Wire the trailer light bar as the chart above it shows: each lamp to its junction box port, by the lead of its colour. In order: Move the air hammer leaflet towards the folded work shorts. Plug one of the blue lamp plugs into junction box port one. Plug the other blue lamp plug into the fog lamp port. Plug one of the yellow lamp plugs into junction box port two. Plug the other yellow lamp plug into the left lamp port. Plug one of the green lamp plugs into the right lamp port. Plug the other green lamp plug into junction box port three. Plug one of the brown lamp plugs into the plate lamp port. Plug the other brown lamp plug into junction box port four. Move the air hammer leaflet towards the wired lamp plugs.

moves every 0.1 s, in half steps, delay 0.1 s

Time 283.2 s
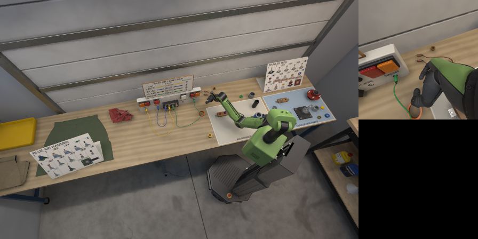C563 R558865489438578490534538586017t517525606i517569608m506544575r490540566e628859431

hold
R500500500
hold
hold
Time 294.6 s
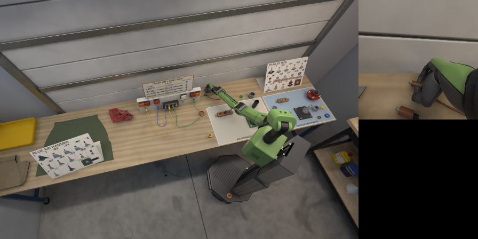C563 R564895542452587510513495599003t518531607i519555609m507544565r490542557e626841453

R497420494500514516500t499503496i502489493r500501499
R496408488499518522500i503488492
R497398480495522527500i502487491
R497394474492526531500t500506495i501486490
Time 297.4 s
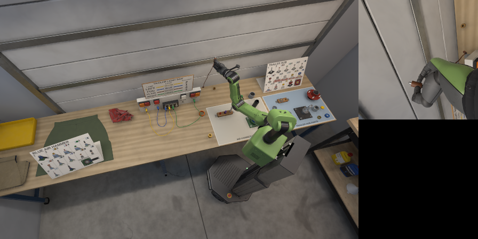C563 R561766515426464556507579561004t518531607i519554609m507545562r490544556e617831456

R506540425502488486500t501508495i503484489
R508534438502490488500t501510494i504483488
R503520463t501511493i505481486
R500508486t501513491i505480484
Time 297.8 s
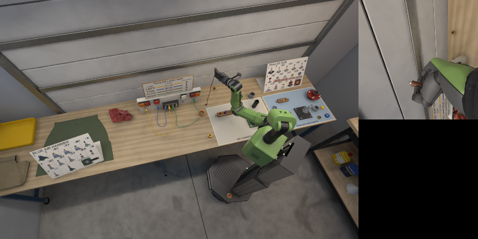C563 R563775499418470549510577563003t518532607i519555609m507545563r490544556e618839449

Rt500511493i504481486
Rt499506495i503486490m500500499r500500499
Rt499502497i502489493
Ri502488492 B500500502
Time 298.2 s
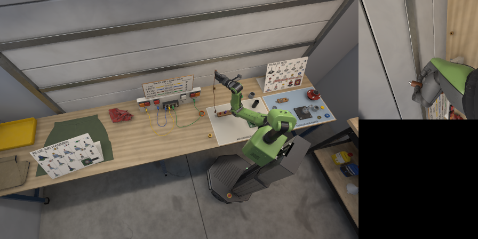C563 R563776498417471548510577563003t518532607i519555609m507545562r490544556e618840449

B500500510
Rm500500501 B500500522
B501500535
R496500498 B501500545
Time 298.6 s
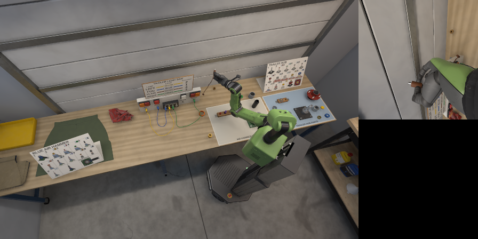C563 R560776496416471547509577563004t517531607i521554609m507545562r490544555e615840448

B501500555
B501500564
R500498498500500500500 B501500571
Rt502504497r500499501 B501500576
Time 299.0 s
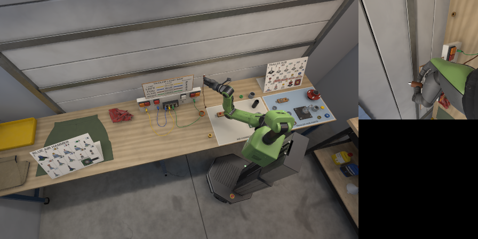C563 R540776484411471535500577564004t517531607i520554609m507545563r490544555e599840443

R498500498 B501500579
B502500580
B502500580
B501500577
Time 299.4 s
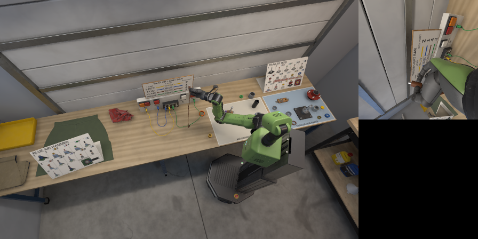C563 R508776454405471511484577562004t518531607i520555609m507545563r490543556e579840431

B501500573
B501500567
B501500558
B501500549
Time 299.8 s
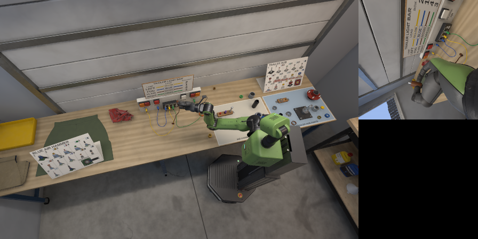C563 R488776423405471490471577557004t519531607i520554609m507545563r490543556e562840416

B501500538
R502500501 B500500527
B500500514
R503498502
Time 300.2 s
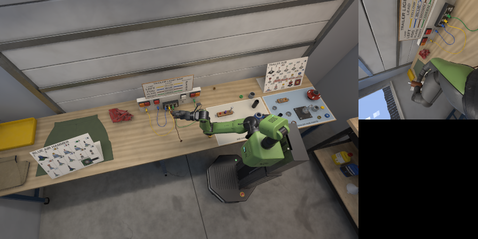C563 R480776405407471479464577553004t519531607i520554609m507545563r490543556e554840407

hold
hold
hold
hold
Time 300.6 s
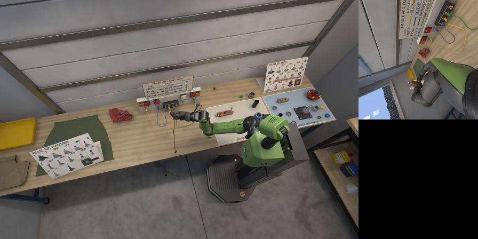C563 R480776404407471479464577553004t519531607i520555609m507545563r490543556e554840406

R480506500494502495500
R457514501484502491500
R441520500478504489500
R438524497478504486500
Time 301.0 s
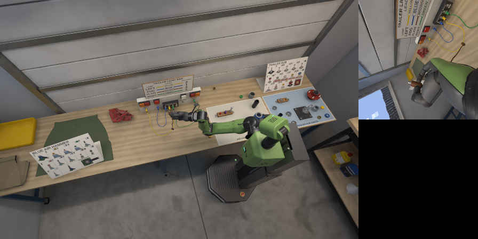C563 R476777404406473481467581549004t519531607i520555609m507545563r490543556e552838405

R441524497478504486500i501487491
R449522495479504488500t501506495i502486490
R459520495483504490500t501508495i502484489
R469516495487502491500t501507495i503485490
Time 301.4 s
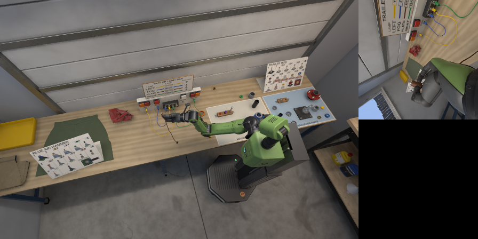C563 R463782404403479488476590536004t519531607i519555609m507545563r490543556e549834401

R482510494t499502497i502488493r500501499
hold
Ri502488492
R502498501
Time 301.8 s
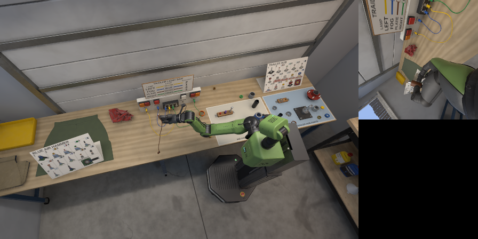C563 R459785403402483490480593531004t520531607i521555609m507545563r490544555e547832400

hold
hold
hold
hold
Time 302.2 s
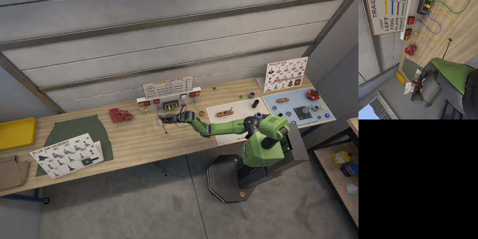C563 R459785404402482490480593531004t519530607i519554608m507545563r490544555e547832400

hold
hold
hold
R502504501
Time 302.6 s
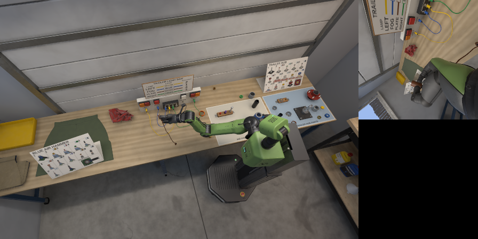C563 R459785404402482490480593531004t519530607i519554608m507545563r490544555e547832400

R505524503500502497500
R510544507502502494500
R515556510503502492500
R517558514504502491500
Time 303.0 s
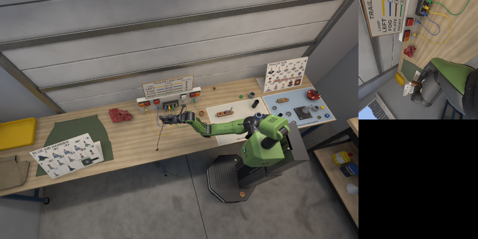C563 R460789404402484490482593531004t519530607i519554608m507545563r490544555e549835401

R523554519506504492500
R528546523506504492500
R537534527507506490500
R543522533507508490500
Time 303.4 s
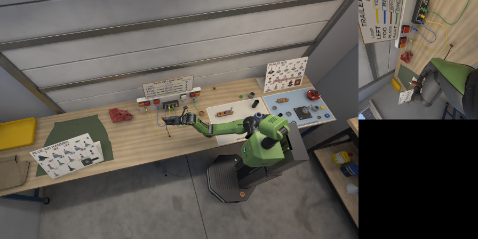C563 R465801408401491492488593535004t519530607i519554608m507545563r490544555e555842404

R546514535507508490500t499505497i503488492r500499501
R546510535508508489500t499507497i503486491
R548506537510508490500t499504497i503488492
R548506537512508494500t499506496i503486490
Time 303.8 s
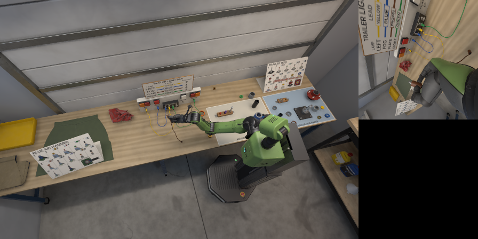C563 R474805415400498497497591541004t519531607i519554609m507545563r490543556e559845411

R548508537512508497500t499505496i503487491
R548510537514506498500t499503497i503488492
R548514537516506499500
R546524535518504496500
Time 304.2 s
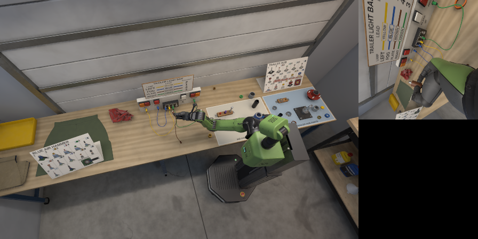C563 R484807423400501502503587549004t519531607i519555609m507545563r490543556e565847419

R543538536519504491500
R536552538518506486500
R527562549514508481500
R518568557512512477500
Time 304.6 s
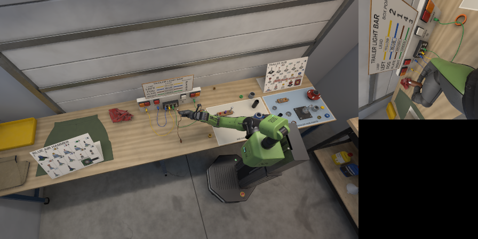C563 R493813430400505506508581559004t519531607i519554609m507545563r490543556e576850429

R515572562510514473500
R516576560508514471500
R518582557505514472500
R520586554504514471500
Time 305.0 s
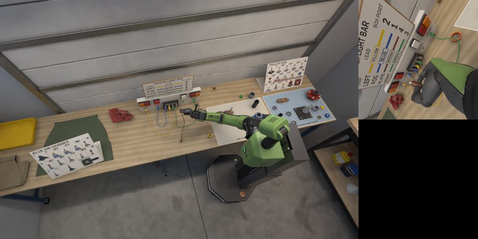C563 R497830444404524516529571564004t519531607i519554609m507545563r490543556e585850437

R522586552502514470500
R522588552501514471500
R520588554498518472500
R518586557495520472500
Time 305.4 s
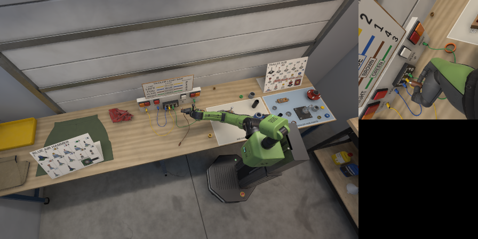C563 R502850455414543526549562561004t519531607i519554609m507545563r490543556e590851440

R515584558494522471500t498506496i503486490
R514582557491524471500t499508495i504484489
R511578557488528472500t499510494i504483487
R510570554487528473500t500511493i505481486
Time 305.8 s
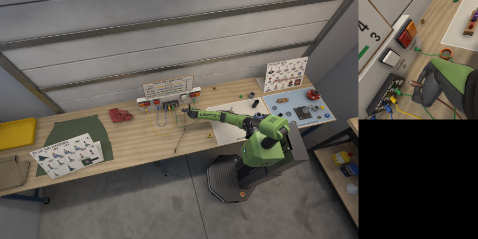C563 R506868468429561536570552549004t519531607i519554609m507545563r490543556e589851439

R509558546487526476500t500513492i505480484
R508546537488522482500
R505534531490518486500
R503528527493514490500
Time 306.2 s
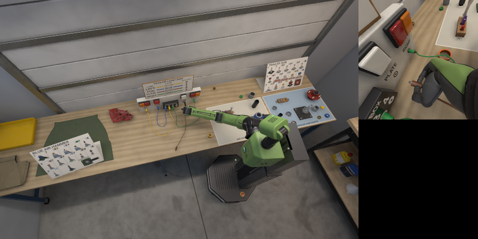C563 R508881477446574541584543532003t519532607i519555609m507545563r490543556e581848437

R503522524495510494500t499511493i504482486
R502518518497508498500t499506495i503485489m500500499r500501499
R502510511498504499500t498502497i502489492
R500502503i503487491
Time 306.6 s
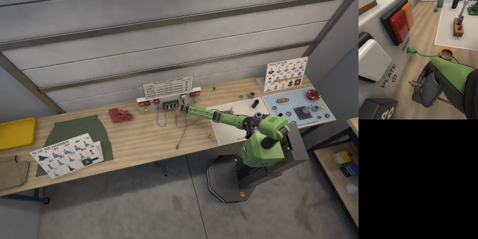C563 R509888483456580542590539521003t518532607i519555609m507545563r490543556e576845437

hold
Rt500503497i500488492m500500501
hold
hold
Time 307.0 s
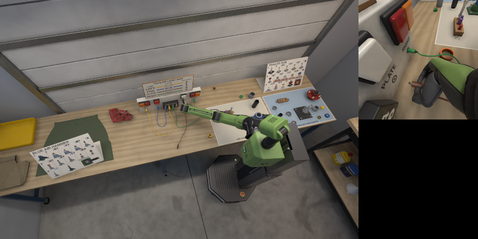C563 R509888484456580542590539520004t517530607i519554608m507545562r490544555e575844437

hold
hold
hold
hold
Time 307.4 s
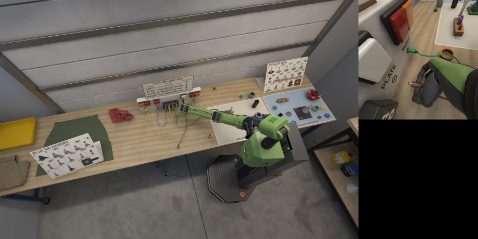C563 R509888484456580542590539520005t517530607i521554608m507545563r490544555e575844437

hold
hold
Rt501504497r500499501
hold
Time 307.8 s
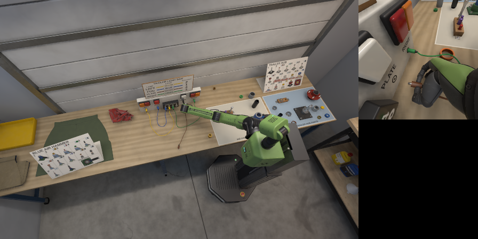C563 R509888484456580542590539520005t517530607i521554608m507545563r490544555e576844437

hold
hold
hold
hold
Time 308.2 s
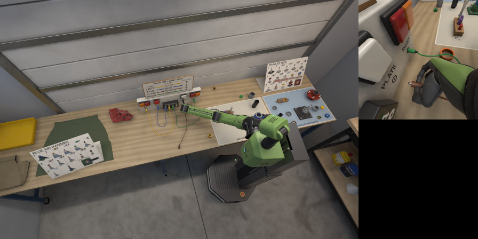C563 R509888484456580542590539520005t518530608i521554609m507545563r490543556e576844437

hold
hold
hold
Rt502504496i500489493
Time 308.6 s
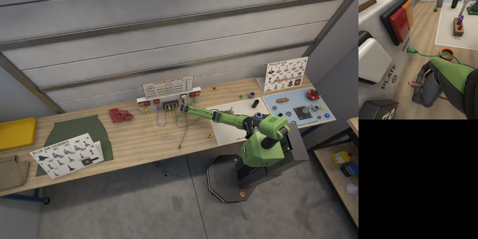C563 R509888484456580542590539520005t518530608i521554609m507545563r490543556e576844437

hold
hold
hold
hold
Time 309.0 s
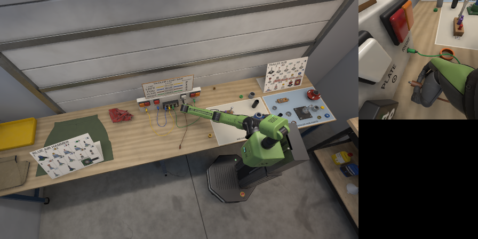C563 R509888484456580542590539520004t519530607i519554609m507545563r490543556e576844437

hold
hold
hold
hold
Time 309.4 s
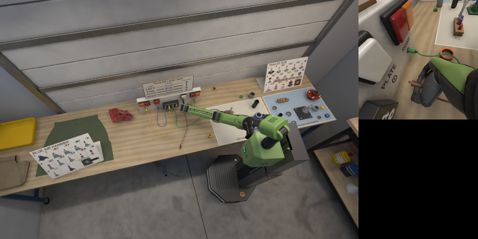C563 R509888484456580542590539520004t520530607i519554609m507545563r490543556e576844437

hold
hold
hold
hold
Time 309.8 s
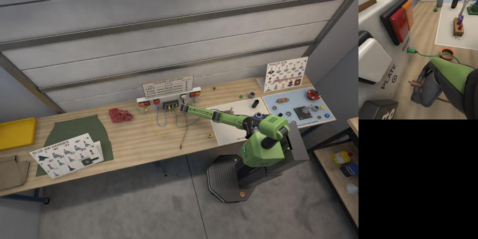C563 R509888484456580542590539520004t520530607i519554608m507545563r490543556e576844437

R498502506500498500500
R492506514500496503500
R491504523
R493502527
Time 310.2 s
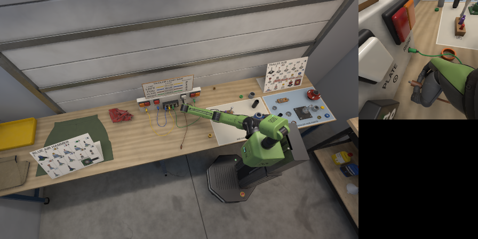C563 R508889485455579541589539522004t520530607i519554609m507545563r490543556e575844437

R493498527
R494498523
R496500519t499504497
R496500516500500503500
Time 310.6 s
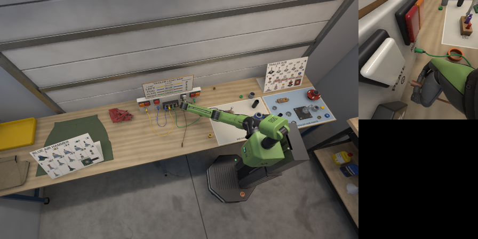C563 R507889490455579541589540522004t520530607i519554609m507545563r490543556e573841438

R497500515
R498498513
R499496509
R500494507
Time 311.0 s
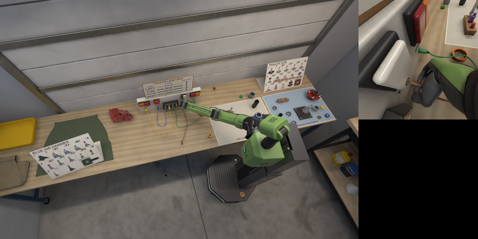C563 R506889494454579541589541522004t520531607i519554609m507545563r490543556e572839439

R500494510t499505497i502488492
R498494513t499507496i502486491
R496494516t500508495i503484489
R494494518500500503500t501509494i504482487
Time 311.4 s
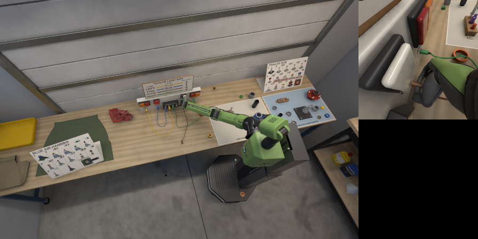C563 R506888495454579541589541522004t518532607i519555609m507545563r490543556e571838439

R493494520t502511493i504480485
R492496521500500503500t503512492
R493496520t502514491i505480486
hold
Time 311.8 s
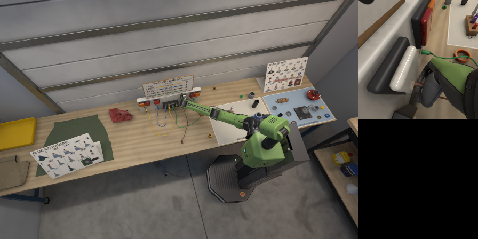C563 R505888497453578541588542522003t517532607i518555609m507545563r490543556e570837440

hold
hold
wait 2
R497500508500500500500
R500502503t502511495i504484490
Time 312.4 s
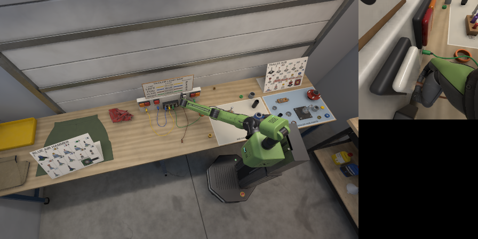C563 R505888497453578541588542522003t517533607i518556609m507545563r490543556e570837440

Rt500504498i501494497
R500502503t500499500i500501500
R498502503t500498500i500502500
R498504503t500496500i500503500
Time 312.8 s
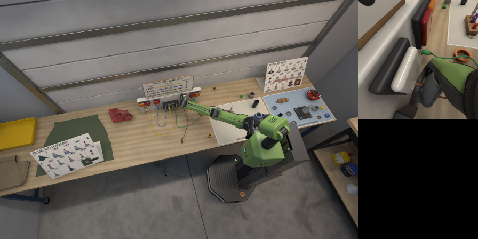C563 R505887497453578541588542521004t517532607i518557609m507545563r490543556e570837440

Rt500496500i500504500
Rt499492498i498513498m500499505r500498504
Rt499491500i499510499m500499506r500497506
Rt500496500i499506499m500500506r500498508
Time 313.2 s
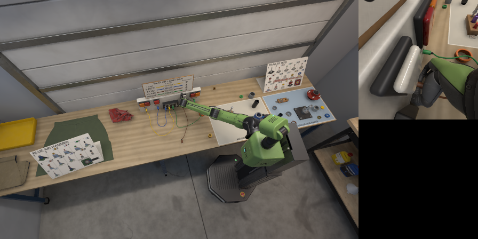C563 R505888497453578541588542521012t517527607i518563609m507545564r490542557e570837440

Rt500502501m499500506
Rm499499505r500500504
Rm500499504
hold
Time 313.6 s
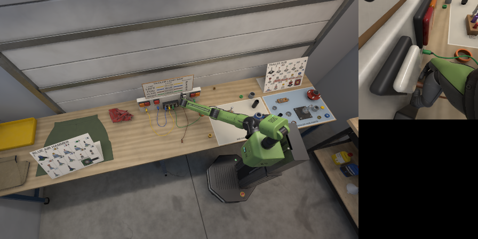C563 R505888497453578541588542521017t517524607i517569608m506544572r490540565e570837440

hold
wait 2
R502500501
R504496498
R510486493501502496500
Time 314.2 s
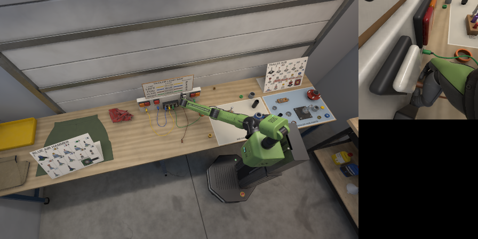C563 R505888497453578541588542522016t517525607i517569608m507543574r490540566e570837440

R514476483500500493500
R517470476501498491500
R519474470504492491500
R519480467506486495500
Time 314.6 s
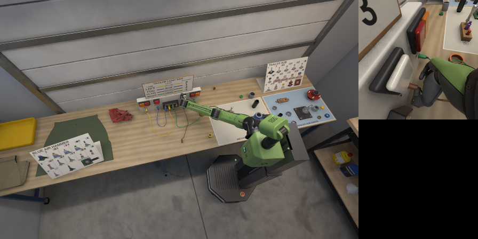C563 R508883493457580541590537523016t517525607i517569608m507543574r490540566e572839440

R519486467510482497500
R515490469510480500500
R511492471509480501500
R510494473509480504500
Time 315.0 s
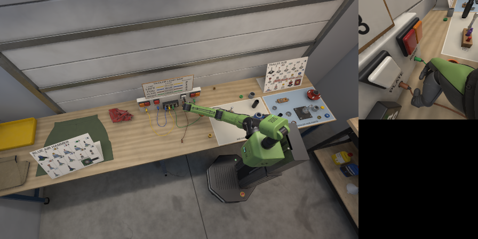C563 R512880486452578540587534537016t517525607i517569608m507543574r490540566e581845441

R508496479508484503500
hold
R500498497
R498500499500500500500
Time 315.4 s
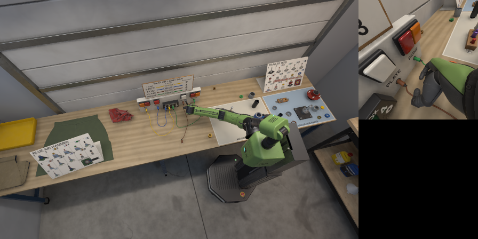C563 R513879483447576539582533546016t517525607i517569608m507543574r490540566e588848442

hold
R500498500
R500488500e500490500
R500476500e500476500
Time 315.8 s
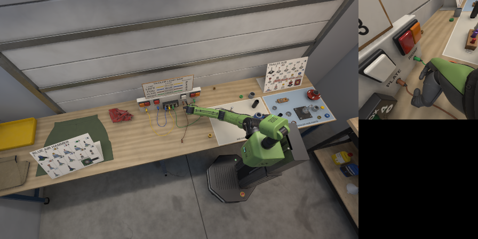C563 R513879483447576539582533546016t517525607i517569608m507543574r490540566e588848442

R500462500e500462500
R501454498e500456500
R500444500e499452502
R500446500e499452502
